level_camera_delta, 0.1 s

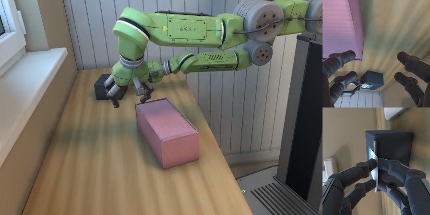R -162 448 1151, -97 24 10, 24 97 -2, 0, tips 18 -5 146, 18 7 146, -18 6 146, -18 -7 146. L -118 357 765, -20 87 46, -94 -3 -35, 62, tips 18 39 146, 18 -39 146, -18 -39 146, -18 39 146. Base. Camera 1326, -3 46 89, 100 6 0

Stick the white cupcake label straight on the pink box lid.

R500494501500501498500t500506498i500493497m500492496r500506497 L500500500500500500506t500506500i500495500m500494500r500506500 B500500500
